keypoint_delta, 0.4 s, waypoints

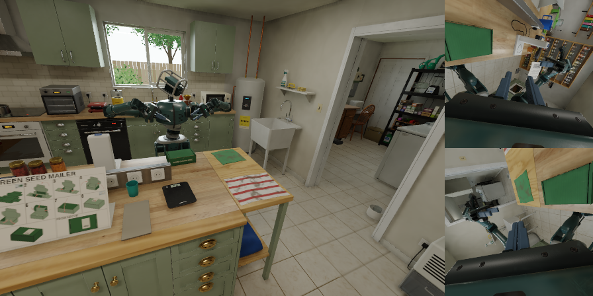R -408 399 1340, 81 51 30, -48 86 -17, 0. L -201 394 1418, -80 50 -32, -46 -87 -19, 31. Base. Camera 770, 3 42 91, 100 -6 0

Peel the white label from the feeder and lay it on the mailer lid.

R500500500 L500500499500501501500501501 B502522498
